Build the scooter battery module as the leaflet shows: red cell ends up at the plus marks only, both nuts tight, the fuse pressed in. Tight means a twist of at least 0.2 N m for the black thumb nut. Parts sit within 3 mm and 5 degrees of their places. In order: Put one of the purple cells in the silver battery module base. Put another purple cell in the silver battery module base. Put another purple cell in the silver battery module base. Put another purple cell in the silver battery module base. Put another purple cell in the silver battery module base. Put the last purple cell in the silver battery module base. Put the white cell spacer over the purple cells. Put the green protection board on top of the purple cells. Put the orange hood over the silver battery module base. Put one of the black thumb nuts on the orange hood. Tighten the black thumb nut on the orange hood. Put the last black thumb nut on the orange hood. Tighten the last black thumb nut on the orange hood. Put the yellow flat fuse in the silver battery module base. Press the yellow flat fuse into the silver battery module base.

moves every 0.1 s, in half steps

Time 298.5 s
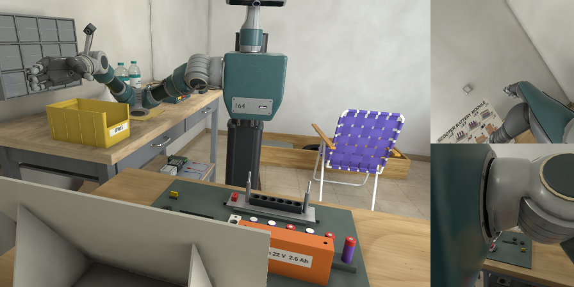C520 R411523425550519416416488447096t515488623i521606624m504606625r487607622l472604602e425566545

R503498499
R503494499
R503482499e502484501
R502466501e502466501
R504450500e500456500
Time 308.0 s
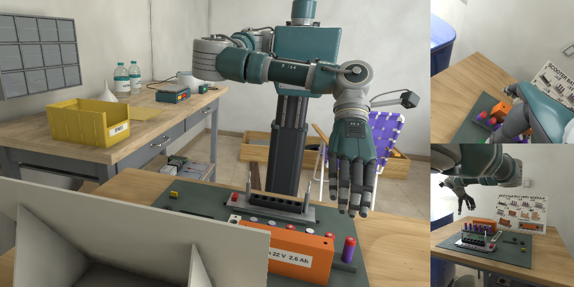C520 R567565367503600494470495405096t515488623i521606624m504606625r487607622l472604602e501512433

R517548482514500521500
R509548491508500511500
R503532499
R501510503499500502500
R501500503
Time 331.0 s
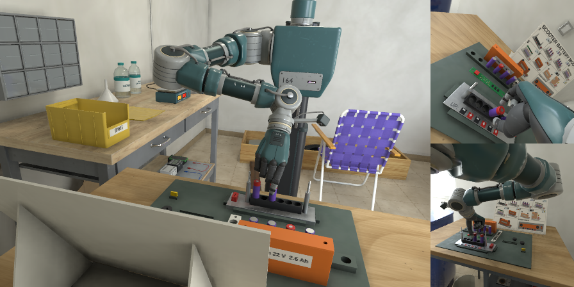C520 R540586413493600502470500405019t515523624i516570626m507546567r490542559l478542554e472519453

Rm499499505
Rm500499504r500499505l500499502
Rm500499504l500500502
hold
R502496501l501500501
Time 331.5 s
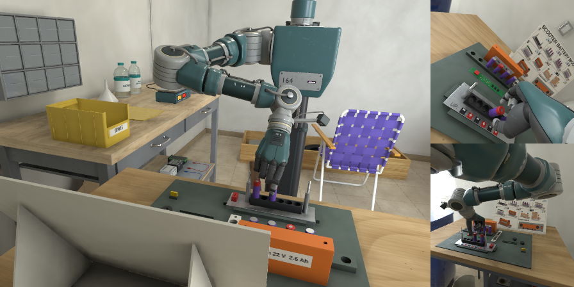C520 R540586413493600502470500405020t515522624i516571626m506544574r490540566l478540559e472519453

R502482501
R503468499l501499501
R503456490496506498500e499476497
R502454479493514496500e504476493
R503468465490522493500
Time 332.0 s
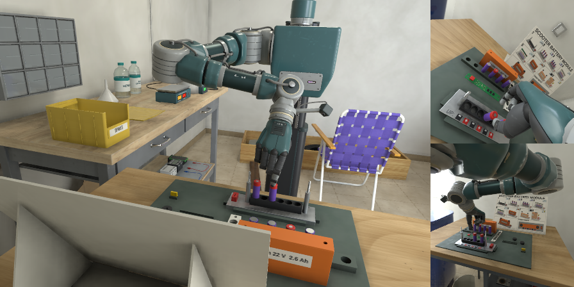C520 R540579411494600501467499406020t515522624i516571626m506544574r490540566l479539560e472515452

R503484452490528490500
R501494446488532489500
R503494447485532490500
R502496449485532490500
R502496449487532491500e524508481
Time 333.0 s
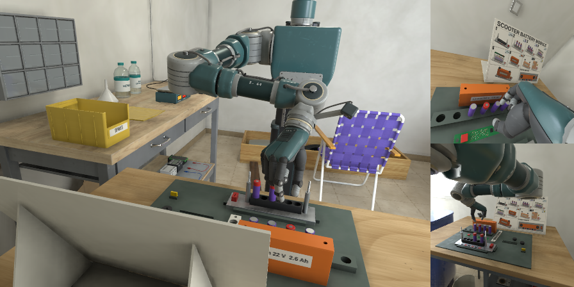C520 R541574383507597477421492439020t515522624i516571626m506544574r490540566l479539560e483522444

R503498452487530491500e530510482
R503516465490520493500
R503530481493510496500
R501526494
R502510501500502500500
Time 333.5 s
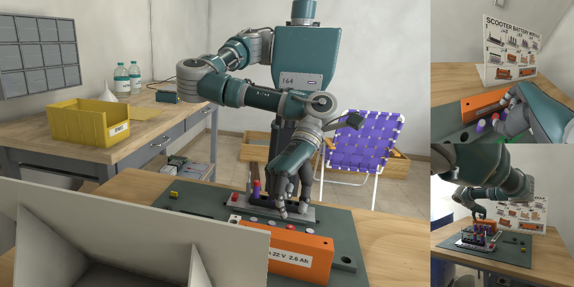C520 R541578374509594468411493455020t515522624i516571626m506544574r490540566l479539560e488526442

hold
hold
R503522499
R503544499
R504552502
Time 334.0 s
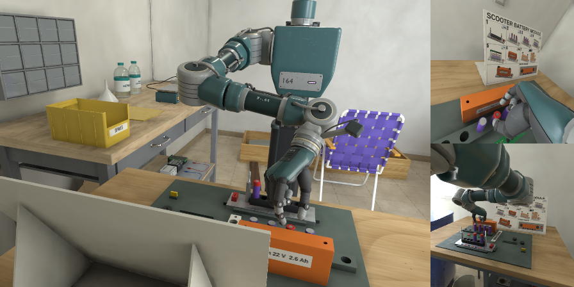C520 R541583373508595468411493455020t515522624i516571626m506544574r490540566l479539560e489529442

R501542503e505516503
R501526503
hold
hold
hold
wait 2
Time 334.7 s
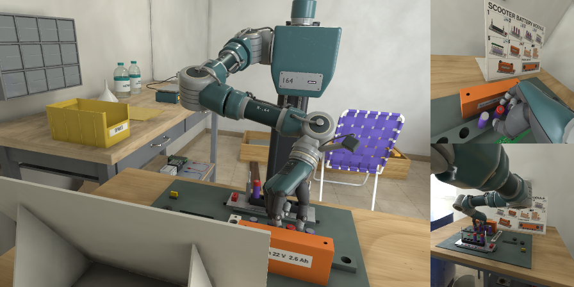C520 R541589374508594468411493455020t515522624i516571626m506544574r490540566l479539560e490531442

R502498501
hold
R502498501
R502498501
hold
Rt500502501i500497500
Rt500504501i500494500
Rt500505500
Rt500506500i500494500
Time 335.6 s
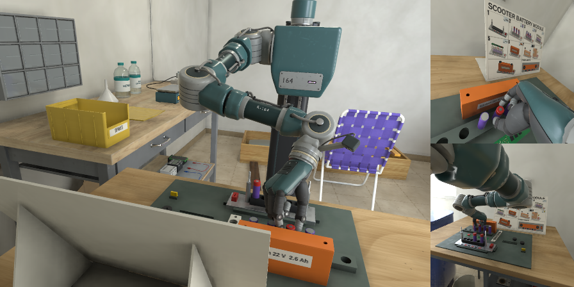C520 R541589373508594468411493455014t515526625i516566626m506544574r490540566l479539560e490531442

Rt500506500i500494500
Rt500505500i500494500
Rt499506500i500494500
Rt500503499i500496499
Rt501510497i502490496m500500498r500500498l500501498
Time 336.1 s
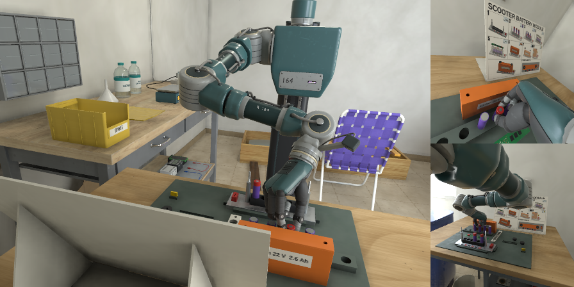C520 R541589373508594468411493455007t515531625i515561626m506544574r490540566l479539560e490531442

Rt502516494i503484493m500500497r500500497l501500497
Rt502519494i503483494l501500497
Rm500500497r500500497l501500497
Rt501512496i501488496m500500497r500500497
Rt501508498i501492498m500500497l500500498
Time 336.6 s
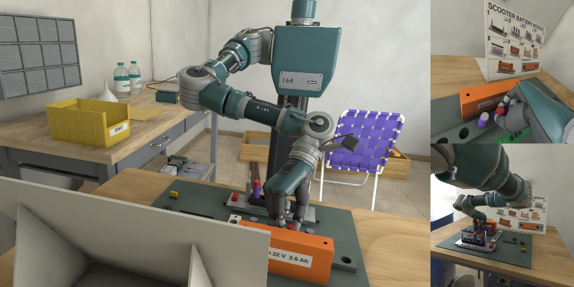C520 R541589373508594468411493455005t515532624i516560626m506544570r490540562l479539556e490531442

Rm500500497r500500497l500500498
R502496501i501492498m500500497l500500498
R502480501m500500497r500501497l500501498
R503464504499498502500
R507456517496490503500m500500497l500501499
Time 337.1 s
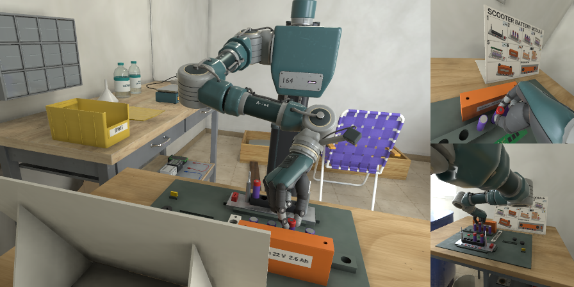C520 R541585374508594468411493455006t515531625i515560626m506544566r490540558l478540553e489529442

R511460535495482504500
R514470550494472506500r500502499l500501499e464478517
R516484559494466506500e461482522
R519490562492464507500e463484523
R518490564492464507500
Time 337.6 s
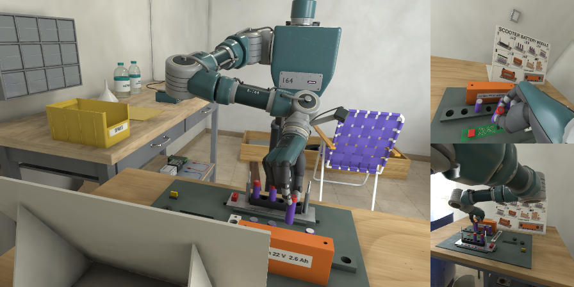C520 R544578387512593465427484433006t515531625i515560626m506544564r490542557l478541552e481525447

R518492564492464507500
R519492562494464508500
R519492562494464508500e469486524
R517490561492464507500e468482526
R516490563492464507500
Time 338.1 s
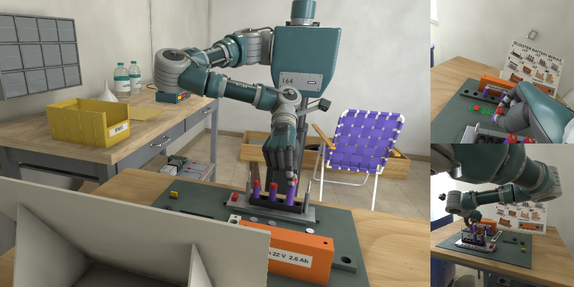C520 R548576404518591463454475415006t515531625i515560626m506544564r490542557l478541552e472522453

R515494560494464506500
R512510545495474504500
R508526527496484503500i502491497
R507524513499492502500i501492497
hold
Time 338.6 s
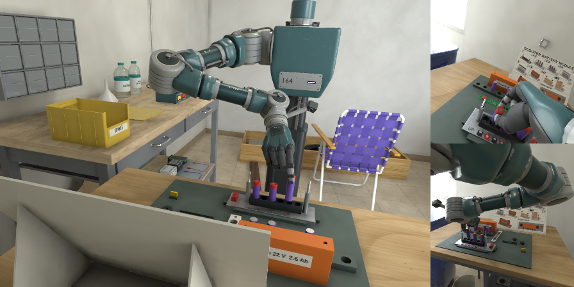C520 R550579412521591464470471409006t515531625i516560626m506544564r490542557l478541551e468523458

hold
hold
R503500499503500499500e498490499
R502500496504500497500
R504504497
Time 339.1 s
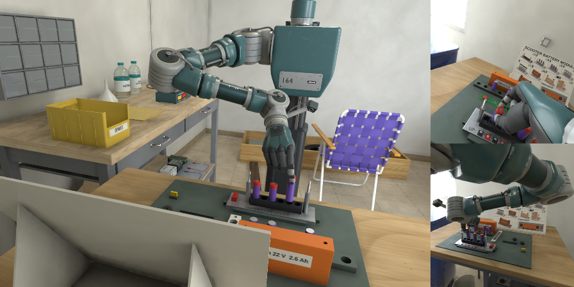C520 R550579411522591465470472409006t515531625i516560625m506544564r490542557l478541551e468522458

R502508501
R504508502
R504506502
R503504506
R504502509502500501500
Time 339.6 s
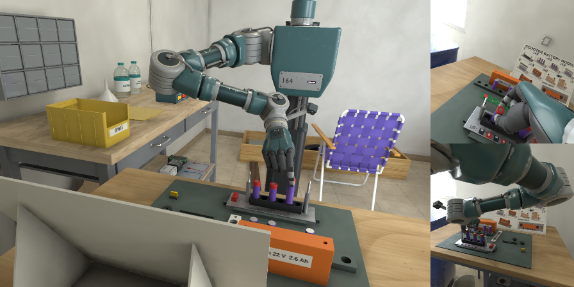C520 R550581412523591465470473409006t515531625i516560625m506544564r490542557l478541551e468523458

R503500506507500499500
R503500499511500497500
R499500493516500495500
R498502487522500493500e492472502
R497502485523500492500t501510497e492468502
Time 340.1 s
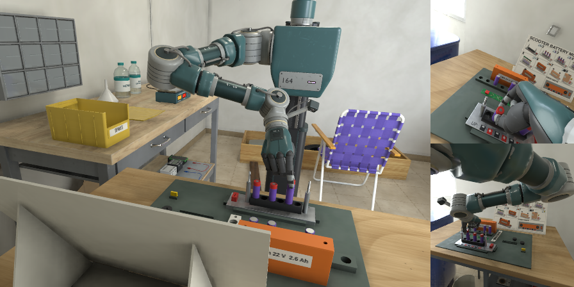C520 R550582411526594478469487406006t515531625i516560625m506544564r490542557l478541551e467520459

R497502485522500493500
R498502490514500496500t501509498
hold
hold
hold
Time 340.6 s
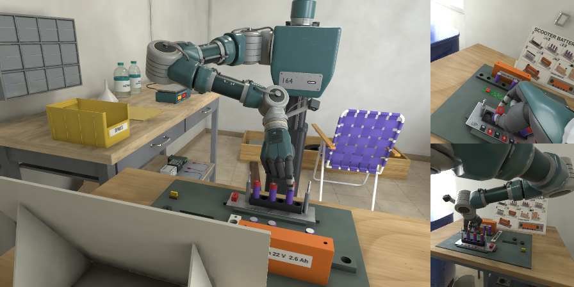C520 R550582409529595486469495405006t515532625i516560625m506544564r490542557l478541551e466517459

R502506501
R502514501
R502518501
R504514502
R504508502
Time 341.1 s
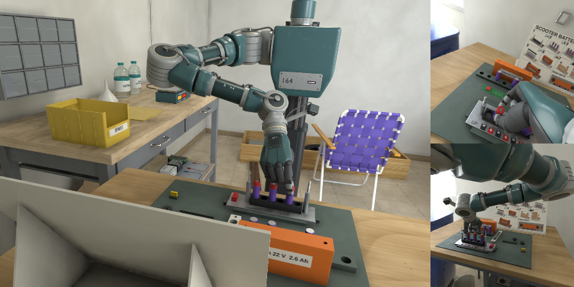C520 R550586409529595486469495405006t515532625i516560625m506544564r490542557l478541551e466519459

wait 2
Rt500506498i501494498
Rt500502499i500498499
Rt500499500i500501500
Rt500499500i500501500
Rt500498500i500502500
Rt500497500i500502500
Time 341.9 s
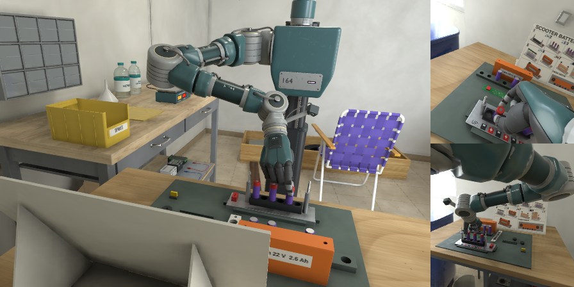C520 R550586409529595486469495405009t515529625i515563625m506544564r490542557l478541551e466519459

Rt500495500i499506500m500500502r500499501l500499501
Rt500493500i499508500m500499505r500499504l500499504
Rm500499504l500499503
Ri500504500m500500507l501498503
Rm500500505r500498504l501498503
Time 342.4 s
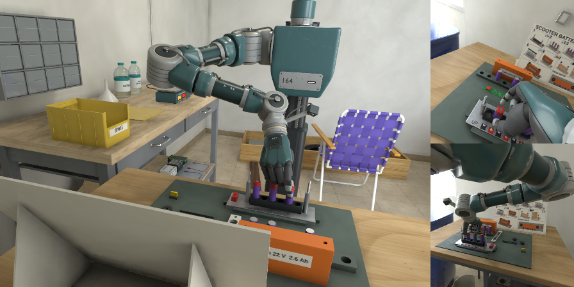C520 R550586409529595486469495405020t515522625i515571625m506543569r490541561l478540555e466519459

Rm500500505
Rr500499503
Rr500500502l500500502
R502496501
R502482501r500500502
R503466499500502500500l500501501
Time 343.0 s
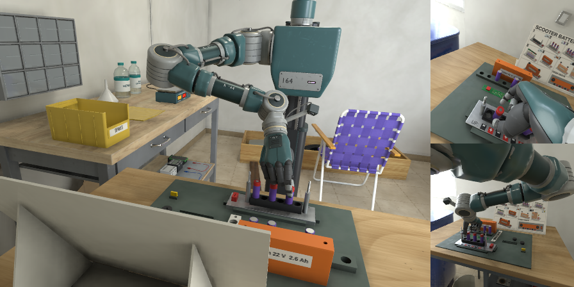C520 R550586409529595486469495405021t515522625i515572625m507543574r490540565l478538559e466519459

R502454488500508500500m500500501r500501501e503468490
R503454472500518500500
R504468454499526502500
R504484446499534502500
R503492438499538502500e544502456
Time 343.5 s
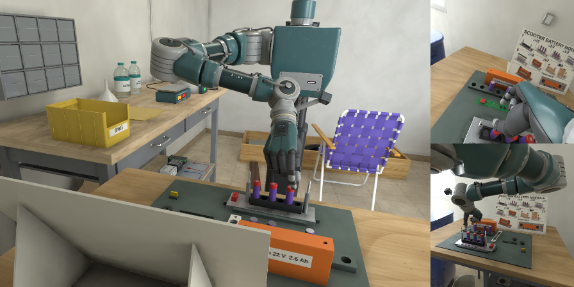C520 R550576402526595481456495411021t515522625i515572625m507543574r490540566l478539560e471515453

R503494438497538501500
R503494438497538501500
R504494441499538502500
R504494441499538502500
R503492438497536501500e556500464
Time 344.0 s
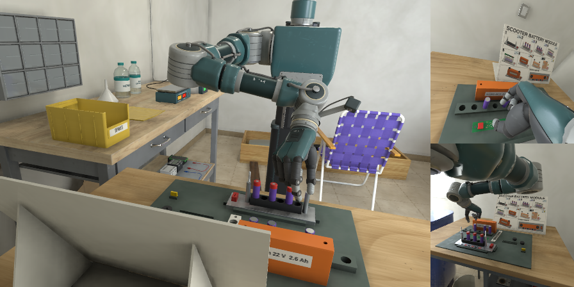C520 R550574384517595472426494434021t515522625i515572625m507543574r490541566l478539560e484517442

R503494438497536501500
R504496441497536501500
R504514459499526502500
R503530477499514502500
R502526492499506502500
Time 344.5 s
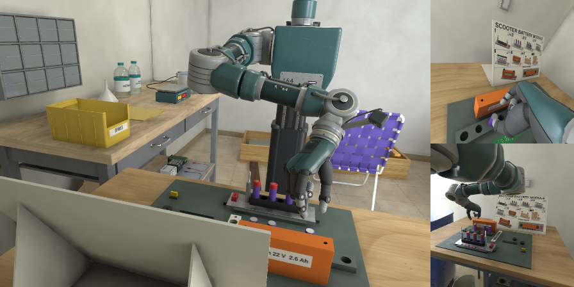C520 R550577371509594468411493454021t515522625i515572625m507543574r490541566l478539560e497520436

hold
hold
hold
R501522503
R501544503
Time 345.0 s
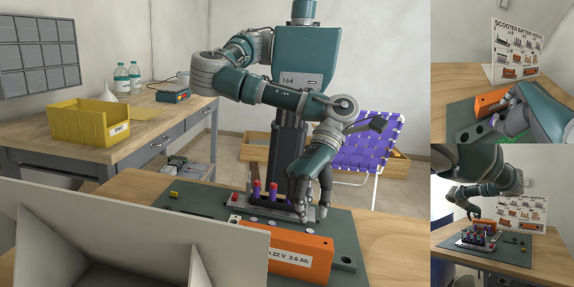C520 R550580371508594468411493455021t515522625i515572625m507543574r490541566l478539560e497521436

R502552501e508526502
R503542499e509518500
R502526501e504510500
hold
hold
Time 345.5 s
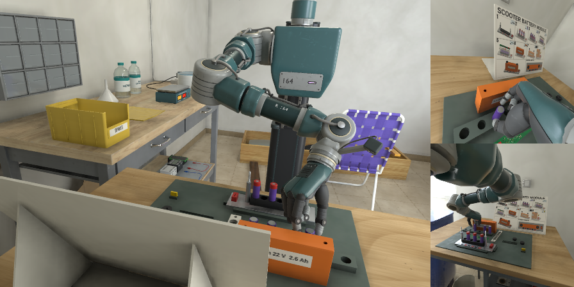C520 R550589371508594468411493455021t515522625i515572625m507543574r490541566l478539560e499526436

hold
Rt500506500i500495500
hold
Ri500495500
Rt500505500i500494500
Rt500505500
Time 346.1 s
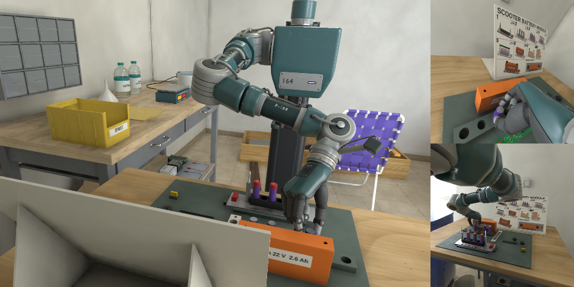C520 R550589371508594468411493455011t515528625i515566626m507543574r490541566l478539560e499525436

Ri501494500
Rt500505500i501494500
Rt500501500i500498500
Rt501508498i501493498m500500499r500500499l501500499
Rt501514495i502487495m500500497r500500497l501500497
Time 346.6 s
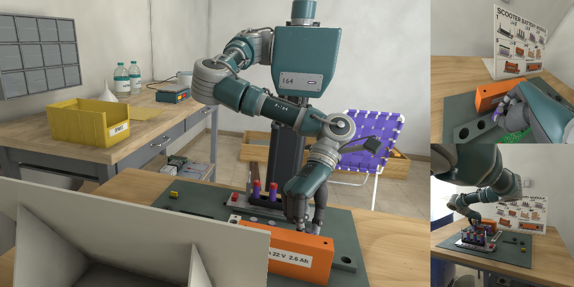C520 R550589371508594468411493455006t515531625i515562626m507543574r490541566l478539560e499525436

Rt502518493i503483493
Rt501517494m500500497r500500497l501500497
Rt502518494i503483494m500500497r500500497l501500498
Rm500500497l500500498
Rm500500497r500500497l500500498
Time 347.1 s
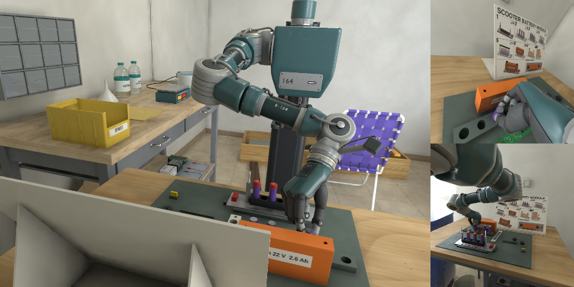C520 R550589371508594468411493455004t515533624i517560625m507543569r491540562l479539555e499525436

hold
Rm500500497r500500497l500501498
R502490501
R502474501m500500497r499501498l500501498
R503458511500496500500
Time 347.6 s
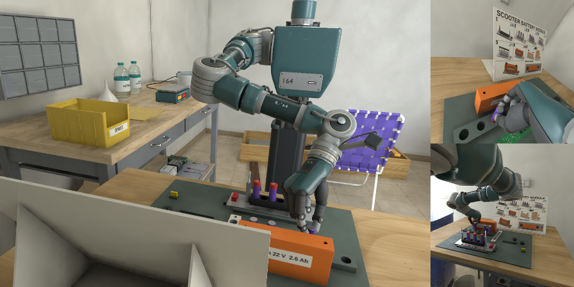C520 R550586371508594468411493455004t515533624i517561625m507544565r490541558l479540552e498525436

R506448523500488500500
R506452540499478502500m500501498r500501499l500501499e465466511
R507462551498470504500
R509470559497464501500
R508472561499462502500t503518494r500501499
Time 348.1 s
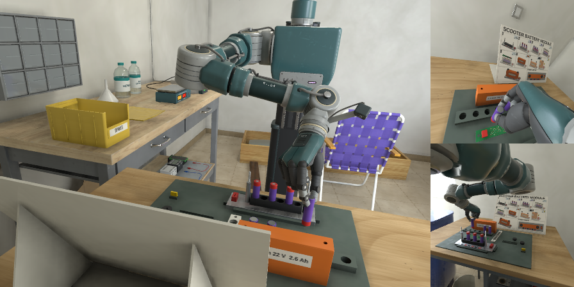C520 R551575383515594469424491435005t515533624i517560625m507544563r490542557l478541551e489517440

R508472561499462502500e451472528
R511472560499464502500e455474528
R511472560499464502500e456476531
R509472559499464502500e458472532
R509474559499462502500
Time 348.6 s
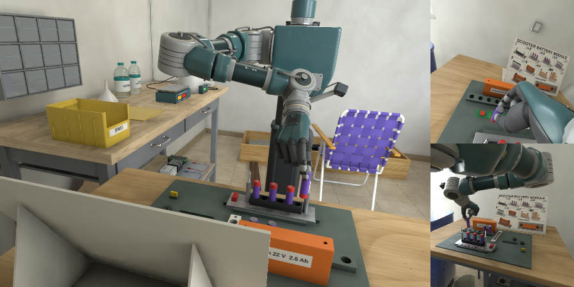C520 R553568398522594474450488414005t516533624i517561625m507545563r490542556l478541551e477510447

R511474560499462502500
R508484552499470502500
R506510535499480502500
R504522518500488500500
R503514506
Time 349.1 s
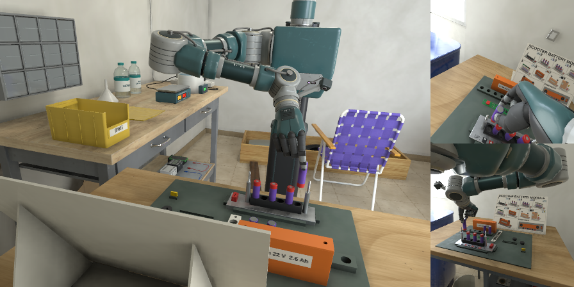C520 R554568408527594478469487406005t516533624i517561625m507545563r490542556l478541551e470510454

hold
hold
R503514506494500503500
R506530510488500505500e508524493
R507540513486500506500e511534492
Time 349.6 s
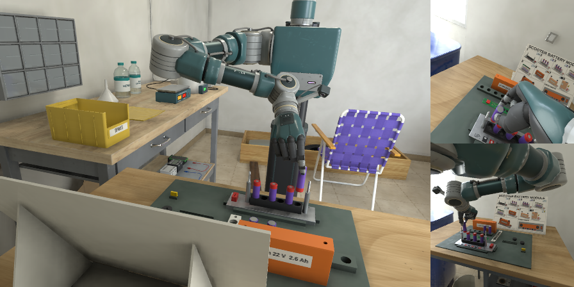C520 R555572409525593473469482407005t516533624i517561625m507545563r490542556l478541551e470512453

R507540513483500507500e513540493
R506540514484500505500e511542497
R505534512486500504500e511534497
R503524506492502502500t504518495m500501500
R504514502
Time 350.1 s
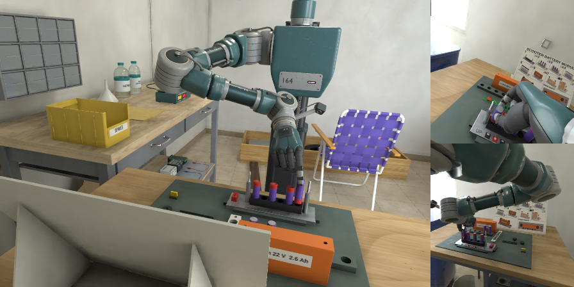C520 R555580411521591463470471409005t516533624i517561626m507545563r490542556l478541551e473521452

R502508501499500502500
R503506504
R503504506t502515495i501485495r500501499
R505500507t501510497i500490497
R504500505505500498500t500508498i500492498r500501500
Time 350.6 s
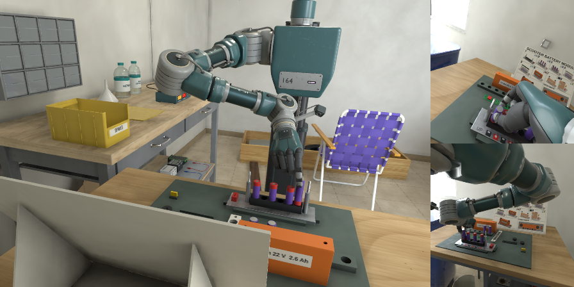C520 R555581411521591463470470409005t518533625i515561626m507545563r490543556l478541551e474523452

R502500501512500495500
R499500493517500493500
R498502487522500493500t500508497m500499501
R497504485523500494500e488472505
R497504485522500493500e491474504
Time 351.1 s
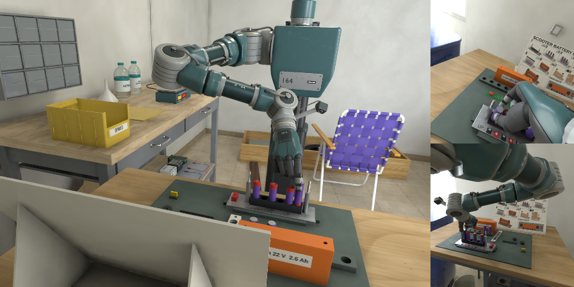C520 R555582410525594478469486406005t517533625i515561626m507545563r490543556l478541551e472519453

Rt500509497i501490497e494484503
R501498498505500498500t500510497
Rm500501499
Rt500508498i501491497
hold
